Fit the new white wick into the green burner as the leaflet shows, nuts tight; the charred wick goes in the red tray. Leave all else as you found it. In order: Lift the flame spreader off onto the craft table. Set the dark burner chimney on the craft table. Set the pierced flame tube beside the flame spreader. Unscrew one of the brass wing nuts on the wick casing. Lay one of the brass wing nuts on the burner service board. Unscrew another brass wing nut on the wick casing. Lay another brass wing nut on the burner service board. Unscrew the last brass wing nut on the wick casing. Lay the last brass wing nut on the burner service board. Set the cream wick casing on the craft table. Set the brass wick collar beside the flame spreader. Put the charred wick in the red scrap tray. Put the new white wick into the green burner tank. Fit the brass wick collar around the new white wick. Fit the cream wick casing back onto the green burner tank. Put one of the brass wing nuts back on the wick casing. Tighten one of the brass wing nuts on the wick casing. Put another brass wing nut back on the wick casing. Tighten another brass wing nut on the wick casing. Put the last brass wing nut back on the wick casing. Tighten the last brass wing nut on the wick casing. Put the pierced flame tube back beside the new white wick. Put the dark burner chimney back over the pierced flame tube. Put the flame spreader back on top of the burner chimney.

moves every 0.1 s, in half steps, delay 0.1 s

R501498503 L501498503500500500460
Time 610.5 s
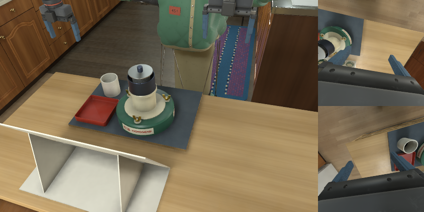C543 R400617476500600500594500466110e345580588 L544594415500600500594500466110e660559462

R489496506 L488498502500500500460
R470496514 L468500500500500500460
R458498517 L440502499500500500463
R458498517 L416504499e422480463
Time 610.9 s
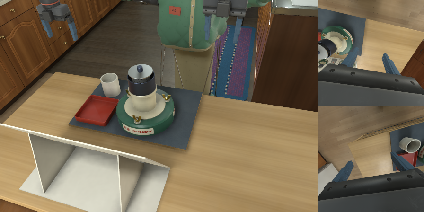C543 R396617478500600500594500466110e344581591 L539595414500600500594500466060e657559460

R471498512 L403506499e410476462
L402506496e405480463
L404506497e403486464
L406506497e404490466
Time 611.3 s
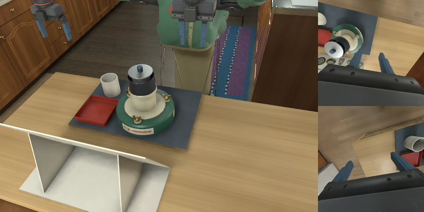C543 R391617479500600500594500466110e344584594 L514597413501600501594499466048e635552452

L406506497e400492469
L399506497e395494471
R501496503 L404506497e398500475
L404506497e397502476
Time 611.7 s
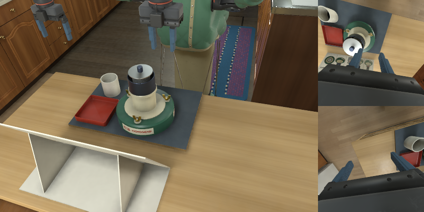C543 R391617479500600500594500466110e344583594 L495598412501600501594500466048e620550448

L421506497e410504482
L446504499
L472498499
L493496501
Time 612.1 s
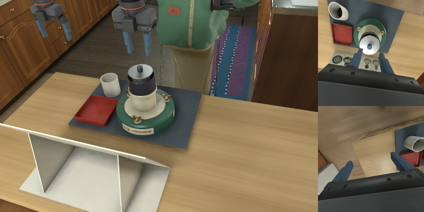C543 R391617479500600500594500466110e344583594 L479600412501600500594499466048e601549445

hold
hold
hold
hold
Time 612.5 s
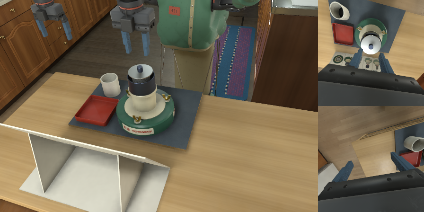C543 R391617479500600500594500466110e344583594 L479600412500600500594500466048e601549445

hold
R506494502 L506494502
hold
hold
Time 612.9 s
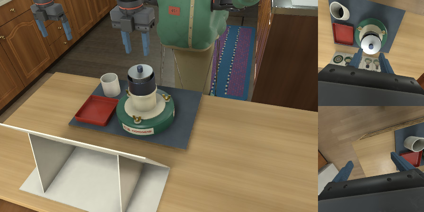C543 R391617479500600500594500466110e344583594 L479600412500600500594500466048e601549445

hold
L502500501
L502514501
L502532501
L504550500
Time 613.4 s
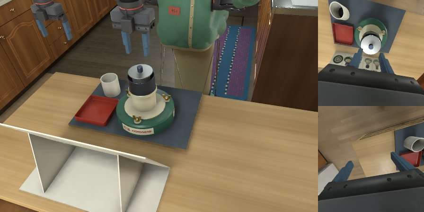C543 R391617479500600500594500466110e344583594 L479602412500600500594500466048e602551444

L504560502e492528484
L504550502e490522487
L503532503
L501514503
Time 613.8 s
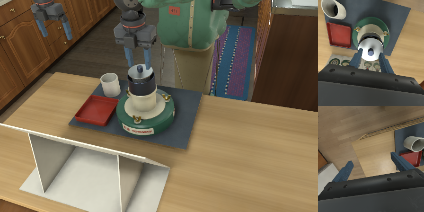C543 R391617479500600500594500466110e344583594 L479614411500600500594500466048e602555442

L502504501
L504498502
hold
hold
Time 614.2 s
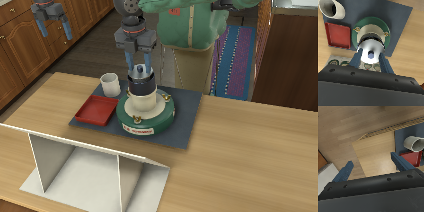C543 R391617479500600500594500466110e344583594 L479615412500600500594500466048e602555442

hold
L502496501499500502460
L502496501499500502460
L504498502500500500460
L504498502500500500476
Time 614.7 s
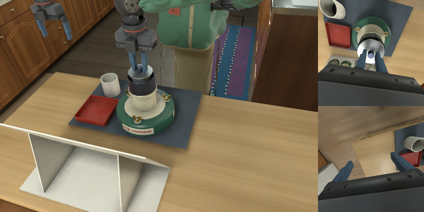C543 R391617479500600500594500466110e344583594 L479615412500600500594500466018e603555442

hold
hold
L504484502
L504462502
L511442500
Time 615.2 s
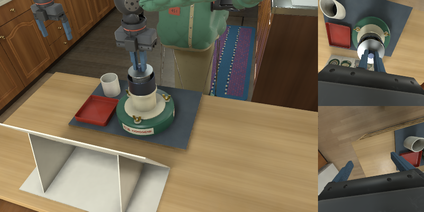C543 R391617479500600500594500466110e344583594 L479612411500600500594500466017e603554443

L526434496e502482510
L550456490e525492508
L572496483e548514500
L587534478e559532494
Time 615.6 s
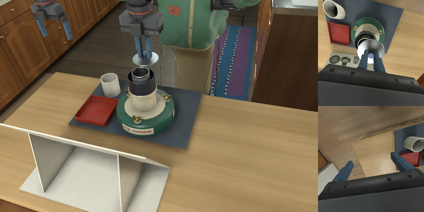C543 R391617480500600500594500466110e344583594 L489604409500600500594500466017e611552445

L591550475e563538494
L590558477e562542496
L589558479e562544498
L586556480e558540501
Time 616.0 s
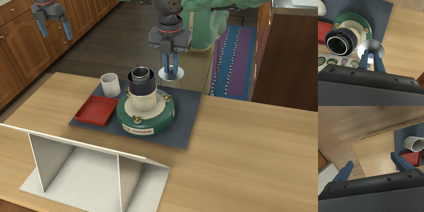C543 R391617479500600500594500466110e344584595 L508617404500600500594500466017e628560446

L589556479
L586556480
L590560477
L589558479e554542510
